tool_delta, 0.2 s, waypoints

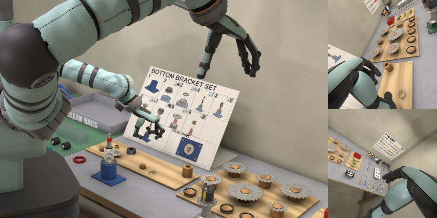R 126 270 942, 0 100 0, 91 0 41, 81, tips 13 -10 103, 18 89 104, 3 90 105. L -15 724 1662, 1 99 -13, -100 1 -4, 25, tips 13 -13 91, 13 -66 92, 5 -37 62. Base. Camera 858, 2 35 94, 100 -5 0

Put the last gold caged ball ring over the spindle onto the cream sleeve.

R500499500500500500500 L492487542501503492498t500498499i500502499m500500500 B500500500
